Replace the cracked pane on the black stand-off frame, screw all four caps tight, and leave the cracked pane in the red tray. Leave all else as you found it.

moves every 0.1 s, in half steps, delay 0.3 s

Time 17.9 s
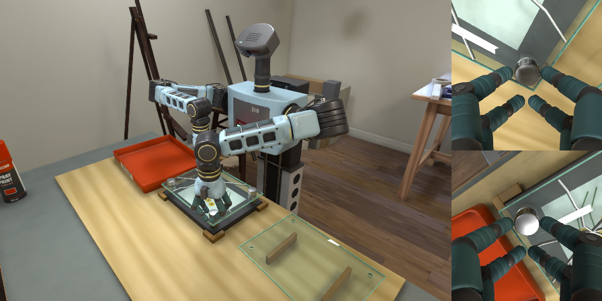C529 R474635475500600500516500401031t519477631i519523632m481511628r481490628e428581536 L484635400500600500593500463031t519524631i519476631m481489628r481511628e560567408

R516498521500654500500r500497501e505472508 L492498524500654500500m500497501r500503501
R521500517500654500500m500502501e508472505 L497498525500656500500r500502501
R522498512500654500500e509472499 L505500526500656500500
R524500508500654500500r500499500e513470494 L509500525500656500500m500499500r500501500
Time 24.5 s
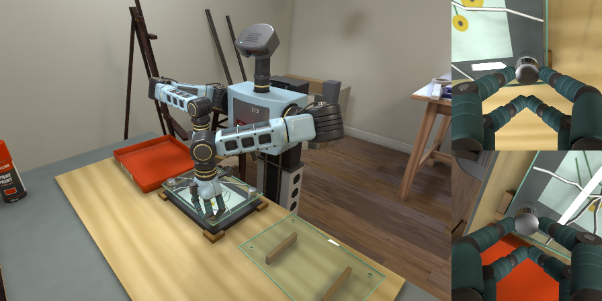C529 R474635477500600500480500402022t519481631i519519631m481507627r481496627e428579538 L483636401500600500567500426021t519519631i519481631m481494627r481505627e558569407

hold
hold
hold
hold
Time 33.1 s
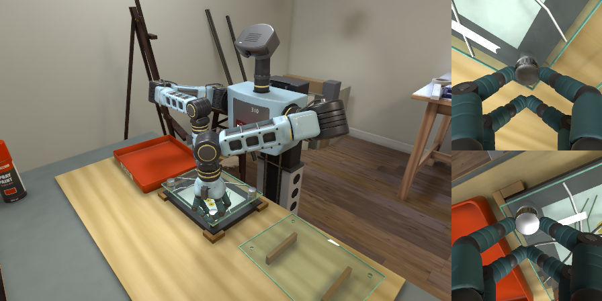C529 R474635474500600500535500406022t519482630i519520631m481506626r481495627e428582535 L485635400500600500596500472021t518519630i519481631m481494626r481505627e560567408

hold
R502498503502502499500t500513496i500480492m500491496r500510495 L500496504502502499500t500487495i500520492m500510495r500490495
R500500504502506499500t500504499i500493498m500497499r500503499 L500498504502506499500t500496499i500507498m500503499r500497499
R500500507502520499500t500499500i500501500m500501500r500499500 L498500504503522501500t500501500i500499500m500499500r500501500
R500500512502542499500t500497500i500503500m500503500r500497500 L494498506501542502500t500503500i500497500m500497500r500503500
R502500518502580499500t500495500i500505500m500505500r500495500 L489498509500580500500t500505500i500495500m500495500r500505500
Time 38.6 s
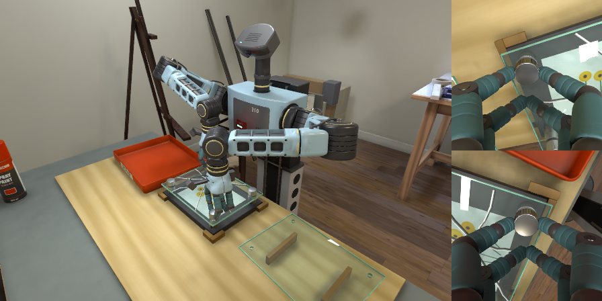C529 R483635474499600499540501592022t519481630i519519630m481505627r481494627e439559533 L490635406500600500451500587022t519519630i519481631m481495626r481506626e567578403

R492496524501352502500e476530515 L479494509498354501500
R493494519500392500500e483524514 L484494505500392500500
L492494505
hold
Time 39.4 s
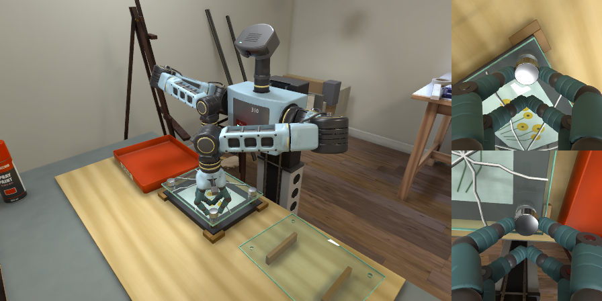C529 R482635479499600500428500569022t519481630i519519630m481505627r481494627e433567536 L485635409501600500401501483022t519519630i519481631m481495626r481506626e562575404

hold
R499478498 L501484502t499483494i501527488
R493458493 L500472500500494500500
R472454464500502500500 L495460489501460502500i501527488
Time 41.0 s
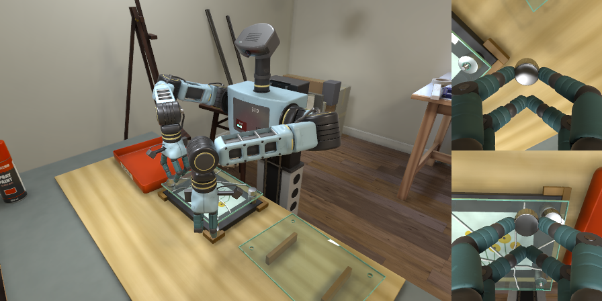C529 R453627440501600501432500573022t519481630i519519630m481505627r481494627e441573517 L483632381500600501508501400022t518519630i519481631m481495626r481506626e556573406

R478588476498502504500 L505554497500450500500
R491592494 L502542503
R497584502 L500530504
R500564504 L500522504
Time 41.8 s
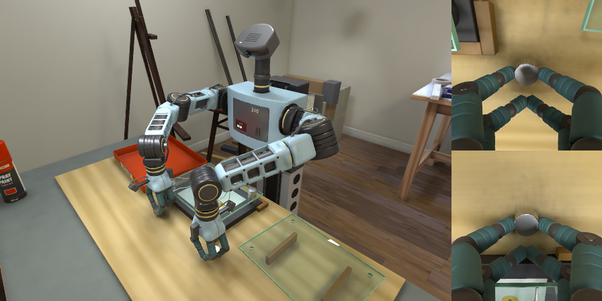C529 R443648426500600501433500575021t519481630i519519630m481505627r481494627e451588503 L484649378500600500567500425022t518519630i519481631m481495626r481506626e555578404

hold
Rt500508498i500487496m500494497r500506497 Lt500491497i500514495m500506497r500494497
R500498504t500499500i500499500m500499500r500499500 L499496503t500499500i500499500m500501500r500501500
R500496504t500498500i500502500m500502500r500498500 L499494503t500502500i500498500m500498500r500502500
R500488504t500496500i500504500m500504500r500496500 L499486503t500504500i500496500m500496500r500504500
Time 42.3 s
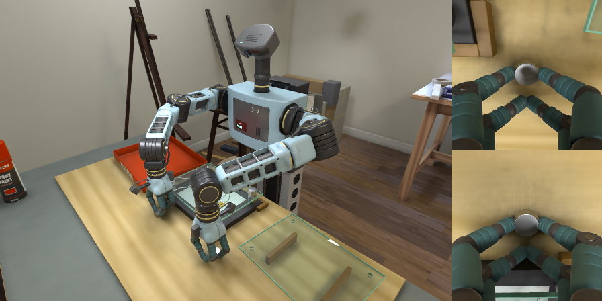C529 R443650426500600500434500575021t519481630i519519630m481505627r481494627e451589503 L484649378500600500567500425022t518519630i519481631m481495626r481506626e555579404

R500456504t500490500i500510500m500517502r500486502 L502454503t500511500i500491500m500485502r500514502
R500422504t500478500i500521499m500529503r500473503 L502418503t501522500i500480500m500472504r500527504
R503398508t500484500i500516500m500528503r500474503 L505396508t501516500i500484500m500473504r500527504
R506396513500506500500t500491500m500520502r500481502 L508392516500508500500m500480502r500520502
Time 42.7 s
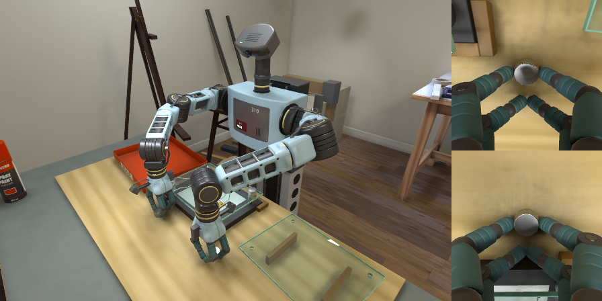C529 R443649426500600500434500575027t519478630i519521631m481507627r481491627e451589503 L484649378500600500566500425027t518521631i519478631m481492627r481508627e555578404

R510416520500528500500m500511501r500490501 L511412536500546500500m500489500
R515440526500554500500 L515438552500590500500m500494500r500505500
R516464525500574500500r500497500 L518466565499624498500r500503500e531490499
R516480521500584500500 L521482570499638498500e532494498
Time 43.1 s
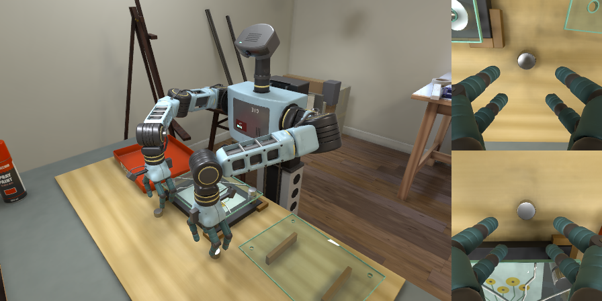C529 R443635427500600500434500575062t519460631i519538631m481534631r481466631e452583503 L484635378499600500566500425062t519540631i519461632m481466631r481534631e557573406

R511490514499586498500 L527492571499644498500e536500496
R509494511500588500500 L532496572500646500500e539506494
R507496507500588500500 L536498570500646500500e539510494
R507498507502588499500 L541500567500646500500e542512494
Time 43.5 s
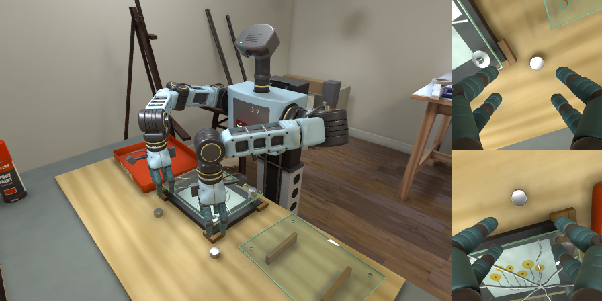C529 R445628430499600500464500593063t519460631i519539631m481539631r481461631e450578507 L487627387500600500514500401063t519540631i519460631m481461631r481539631e562571406

R504500507500588500500 L544500564502648499500
R500500507500588500500 L547498562501648497500
R498498508500588500500e504490502 L549498557499648498500
R498498508499588498500 L550498551499646498500
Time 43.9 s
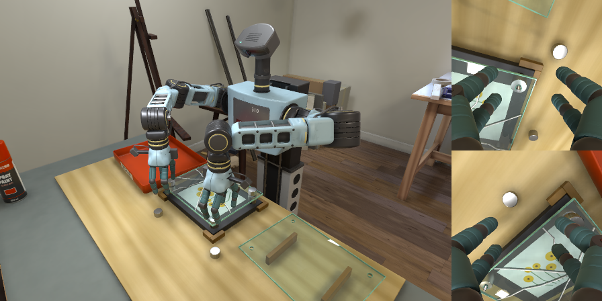C529 R446627430500600500512500599063t519460631i519539631m481539631r481461631e449576507 L492627398499600499438499422063t519540631i519460631m481461631r481539631e569572405

R497498509500588500500 L551500546500646500500
R496500512500588500500 L550500541502646499500e542518502
R496500512500588500500 L548500538501646497500e537516502
R494498513500588500500 L546498534499646498500e535516503
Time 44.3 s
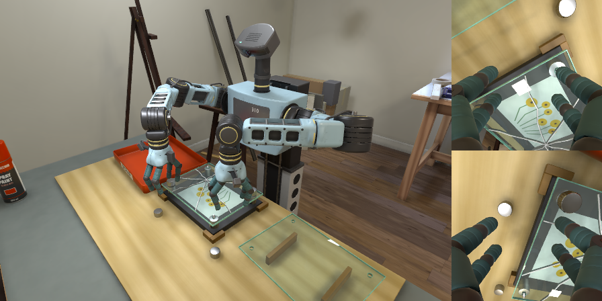C529 R446627431500600500558500582063t519460631i519539631m481539631r481461631e449574508 L500627407499600499400499493063t519540631i519460631m481461631r481539631e577575404

R493498514500590500500 L541498531499648498500e533516503
R492498517500590500500 L537498528500648500500e531516504
R490498518500588500500 L533498526501648497500
R491498520500588500500 L528498525499646498500
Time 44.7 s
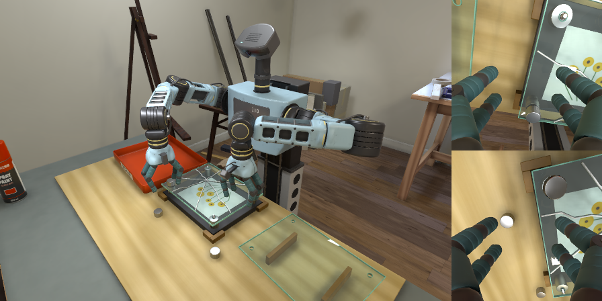C529 R446627432500600500590500545063t519460631i519539631m481539631r481461631e449573509 L508627413500600500427500568063t519540631i519460631m481461631r481539631e584578405

R493498522500588500500 L524498525499646498500
R492500524500588500500 L519500526500646500500
R493498530500588500500 L516500528502648499500e508504502
R497498535500588500500 L513500532501648497500
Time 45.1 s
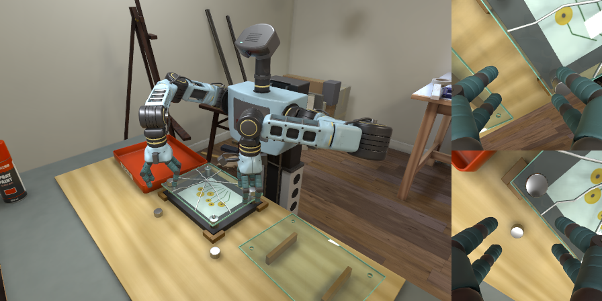C529 R444627434500600500600500496063t519460631i519539631m481539631r481461631e447571512 L513627417499600499500501600063t519540631i519460631m481461631r481539631e588581405

R501500549500588500500e486466540 L514498543499648498500
R505500559500584500500 L514500551499640498500
R505500549500562500500 L511500543500602500500
hold
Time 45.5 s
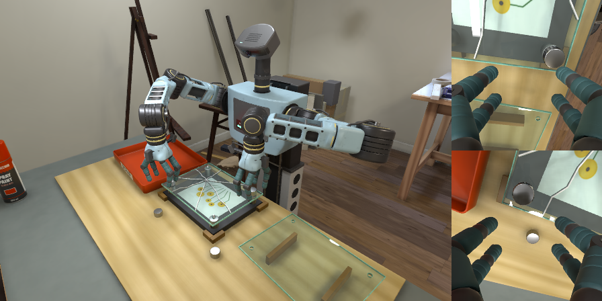C529 R443627438500600500586500449063t519460631i519539631m481539631r481461631e445568515 L516627421499600500574501568063t519540631i519460631m481461631r481539631e590582405

hold
hold
hold
hold
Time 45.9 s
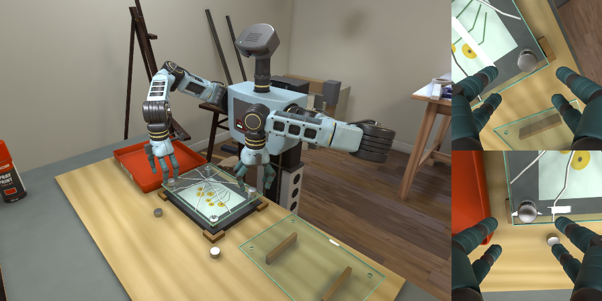C529 R444627446500600499561500421063t519460631i519539631m481539631r481461631e443562522 L518627427500600499599501512063t519540631i519460631m481461631r481539631e590582405

R499514506499518498500t500512500i500488500m500488500r500512500 L498514501500516500500t500488500i500511500m500512500r500488500
R496528505499538498500 L496528500500532500500
R494536506500554500500t500512500i500488500m500488500r500512500 L493536500499544498500t500488500i500512500m500512500r500488500
R495536508500556500500t500504500i500493499m500493499r500507499 L493534500499544498500t500497500i500505499m500504499r500496499
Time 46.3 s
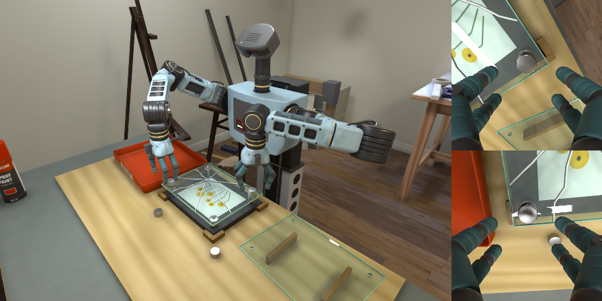C529 R444627446500600500560500420063t519460631i519539631m481539631r481461631e443562522 L518627427500600500600500509063t519540631i519460631m481461631r481539631e590582405

R498532508500542500500t500503500i500497500r500503500 L494532502500532500500t500492498i500513497m500513497r500487497
R500526507t500505499i500491498m500490498r500509498 L498526504500518500500t500497499i500506498m500505499r500495499
R500516504t499500500i500499500m500499500r500500501 L500518504500508500500t500491498i500514497m500514497r500486497
Rt500500501m500501500r500499500 Lt500502501i500497501m500496501r500504501
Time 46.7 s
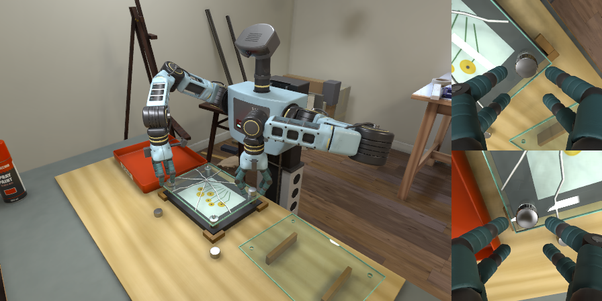C529 R443632446500600500539500408038t519473631i519527631m481527631r481473631e443563522 L517632427500600500599500489040t519528631i519471631m481472631r481528631e590584405

Rt500498501i500503501m500504501r500497501 Li500495502m500495502
Li500493502r500508502
Li500496501m500496501
R500500504 Li500499500
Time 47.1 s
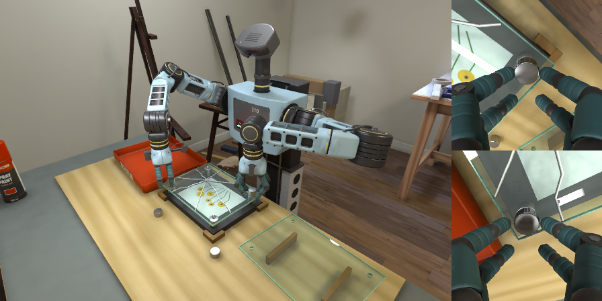C529 R443636446500600500529500404033t518475631i519524630m481523630r481476631e443564522 L516636427500600500598500481026t519521630i519479630m481482629r481518629e589585404

Rt500512500i500488500m500488500r500512500 L499498503t500489500i500512500m500512500r500489500
R500500504500498500500 L498498501m500512500
Rt500513500i500488500m500488500r500512500 L498498501498498501500t500488500i500513500m500512500r500488500
Rt500506497i500490496m500493497r500507497 Lt500495498i500509496m500507497r500493497
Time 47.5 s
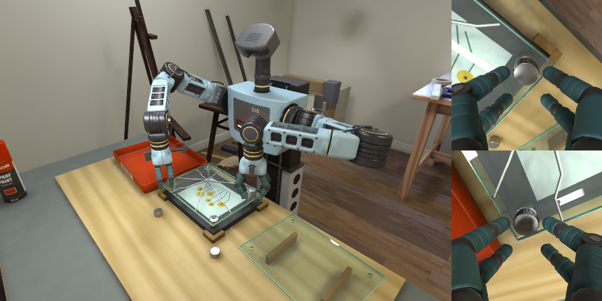C529 R443636446500600500529500404035t519474631i519525631m481525631r481474631e443564522 L517636427500600500598500481036t519526631i519474631m481475631r481525631e589585404

R501500502500498500500t500518491i500471485m500477487r500523487 Lt500483491i500528485m500523487r500478488
Rt500528482i500456469m500465473r500535474 L499500503500496500500t500471483i500543471m500535474r500465475
R501498502500494500500t500531481i500455466m500467473r500533474 L499500503500494500500t500469481i500545467m500533473r500467474
R501498502500490500500t500534481i500453466m500469476r500531476 L502498503500490500500t499467481i500545467m500530476r500469476
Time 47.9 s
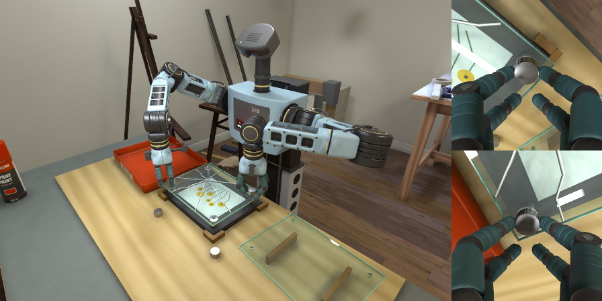C529 R443636447500600500530500405023t519481633i519521633m481513631r481486631e443564522 L516636427500600500598500482023t519519632i519480633m481487631r481514631e589585404

R502496499500478500500 L504498502500478500500
R503496498500462500500i500454466 L507498503500462500500
R504496495500448500500 L508498502500446500500t500468482e507496503
R506496494500436500500 L509498503500436500500
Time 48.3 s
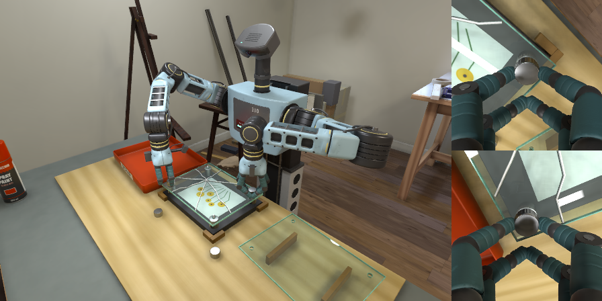C529 R443636446500600500533500406020t519482630i519518631m481504626r481495626e442564522 L517636427500600500599500485020t519518630i519482631m481496625r481505626e589585405

R507496496500442500500 L509498503500442500500
R503498498500462500500 L507498503500460500500
R503498501
hold
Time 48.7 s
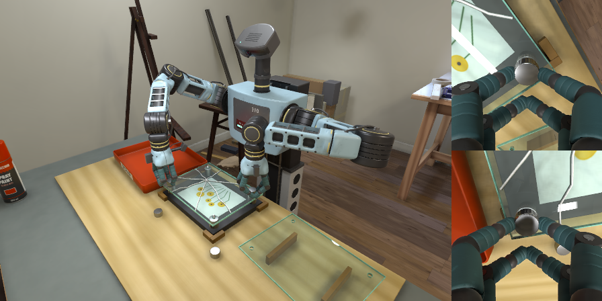C529 R443636445500600500556500417020t519482630i519518631m481504626r481495626e442566521 L518636427500600500600500509020t518518630i519482631m481496626r481505626e591585405

hold
hold
hold
hold
